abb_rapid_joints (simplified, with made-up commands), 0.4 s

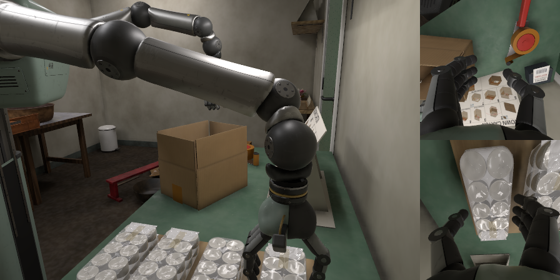R joints 83 34 -133 23 -60 39 -59, 623 -559 73, 0 0 -100, -88 47 0, 83, tips 0 -51 145, 23 50 147, 0 50 146, -23 51 147. L joints 114 20 -128 71 -61 31 -1, 675 172 270, 7 -11 -99, 82 57 0, 48, tips 0 34 145, 23 -32 147, 0 -32 147, -23 -32 146. Torso joints 783. Base. Camera 429 -936 427, 17 95 -26, 98 -19 -3
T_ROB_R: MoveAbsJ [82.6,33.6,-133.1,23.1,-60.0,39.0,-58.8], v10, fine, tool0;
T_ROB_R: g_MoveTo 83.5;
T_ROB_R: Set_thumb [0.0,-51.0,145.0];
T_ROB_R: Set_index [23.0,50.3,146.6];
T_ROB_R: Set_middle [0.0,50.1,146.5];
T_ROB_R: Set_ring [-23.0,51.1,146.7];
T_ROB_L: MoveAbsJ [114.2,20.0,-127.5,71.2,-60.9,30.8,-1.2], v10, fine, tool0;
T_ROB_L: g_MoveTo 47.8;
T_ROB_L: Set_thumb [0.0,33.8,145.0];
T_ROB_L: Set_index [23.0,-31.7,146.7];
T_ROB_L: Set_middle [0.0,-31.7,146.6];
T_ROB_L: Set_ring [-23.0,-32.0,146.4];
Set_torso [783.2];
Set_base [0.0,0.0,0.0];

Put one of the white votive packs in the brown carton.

T_ROB_R: MoveAbsJ [79.7,31.5,-137.4,19.7,-55.2,43.5,-55.2], v50, fine, tool0;
T_ROB_R: g_MoveTo 62.3;
T_ROB_R: Set_thumb [0.0,-50.2,145.0];
T_ROB_R: Set_index [23.0,43.4,146.6];
T_ROB_R: Set_middle [0.0,43.9,146.5];
T_ROB_R: Set_ring [-23.0,44.4,146.7];
T_ROB_L: MoveAbsJ [114.2,19.9,-127.5,71.1,-60.9,30.9,-1.3], v10, fine, tool0;
T_ROB_L: g_MoveTo 48.1;
T_ROB_L: Set_thumb [0.0,34.2,145.1];
T_ROB_L: Set_index [23.0,-32.0,146.7];
T_ROB_L: Set_middle [0.0,-31.8,147.0];
T_ROB_L: Set_ring [-23.0,-32.2,146.5];
Set_base [0.1,0.2,0.0];
